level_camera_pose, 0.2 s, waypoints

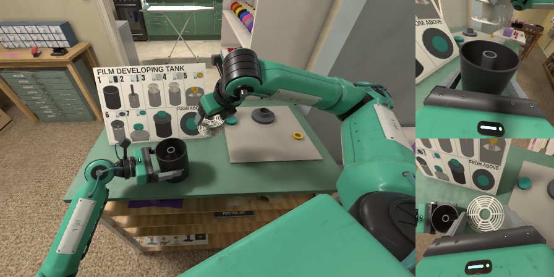R 11 330 424, -27 86 44, 84 0 54, 86. L -117 463 353, 89 26 38, 39 1 -92, 98. Camera 1368, 0 71 70, 100 0 0
R503582356473586544584500554086 L471616338589526538539501408098

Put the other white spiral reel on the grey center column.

R489579348467586539577500564073 L471616338589526538539501408086
